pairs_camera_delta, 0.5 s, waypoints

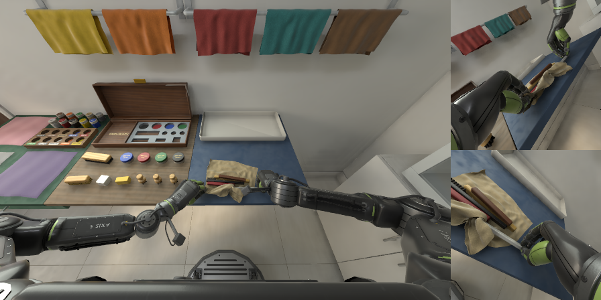R 148 161 633, 0 63 78, 0 -78 63, 0, tips 17 46 120, 21 59 125, 4 61 126, -13 54 122, -27 56 110. L -92 170 609, 36 19 91, -51 86 2, 0, tips 17 -49 121, 20 -59 126, 4 -50 124, -13 -48 122, -28 -50 110. Base. Head 0 49. Camera 1404, 0 -66 -75

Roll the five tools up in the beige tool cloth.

R: position x=+0 y=+0 z=-1 grip=+1 thumb thumb_x=+2 thumb_y=+18 thumb_z=-9 index index_x=-1 index_y=-17 index_z=-7 middle middle_x=+0 middle_y=-11 middle_z=-5 ring ring_x=+0 ring_y=-1 ring_z=+0 little little_x=+0 little_y=+0 little_z=+0 | L: position x=+0 y=+0 z=+0 thumb thumb_x=+2 thumb_y=-22 thumb_z=-12 index index_x=+0 index_y=+22 index_z=-10 middle middle_x=+1 middle_y=+7 middle_z=-4 ring ring_x=+0 ring_y=+0 ring_z=+0 little little_x=+0 little_y=+0 little_z=+0
